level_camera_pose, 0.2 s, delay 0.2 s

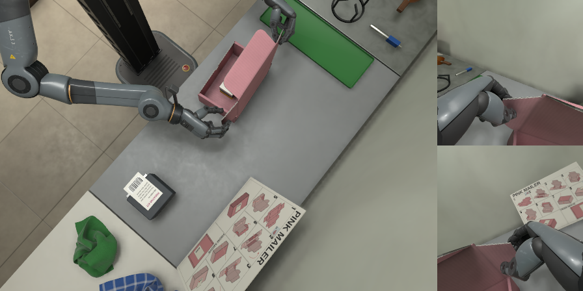R 17 832 202, 80 46 39, 44 0 -90, 28, tips 17 25 123, 26 69 124, 6 69 124, -13 40 67. L 203 834 466, -9 62 -78, -99 1 12, 0, tips 16 -40 123, 24 -53 124, 6 -57 125, -13 -42 56. Base. Camera 1011, 1 99 13, 100 -1 0
R504708300580546539544500410028t500500500i500500500m500500500r500500500 L551709367491562422401501512000t500500500i500500500m500500500r500500500 B500500500

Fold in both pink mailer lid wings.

R504708300580546538544500410019t500504500i500496500m500495500 L551708367491561422401500512000t503481492i499508496m500511495
